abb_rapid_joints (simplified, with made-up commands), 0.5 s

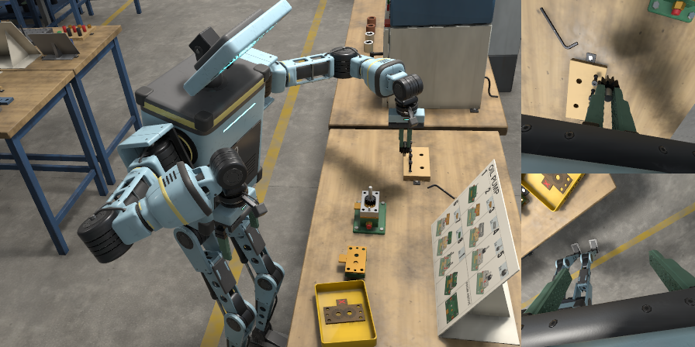R joints 119 74 -83 121 -73 108 -130, 340 -360 321, -1 0 -100, 0 -100 0, 110. L joints 90 60 -77 92 84 -94 -39, 485 390 164, 0 0 -100, -94 -33 0, 11. Torso joints 503. Base. Camera 956 -1090 1196, -48 65 -59, 85 52 -11
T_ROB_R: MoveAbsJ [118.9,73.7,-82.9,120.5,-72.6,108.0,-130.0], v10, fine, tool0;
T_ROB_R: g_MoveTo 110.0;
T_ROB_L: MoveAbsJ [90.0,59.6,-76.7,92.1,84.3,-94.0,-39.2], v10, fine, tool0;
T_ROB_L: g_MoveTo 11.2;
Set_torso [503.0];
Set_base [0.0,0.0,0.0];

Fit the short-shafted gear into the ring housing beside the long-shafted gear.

T_ROB_R: MoveAbsJ [119.0,73.8,-82.8,120.6,-72.5,108.1,-130.0], v10, fine, tool0;
T_ROB_L: MoveAbsJ [91.9,48.8,-75.6,100.8,85.3,-98.3,-20.0], v300, fine, tool0;
T_ROB_L: g_MoveTo 0.2;
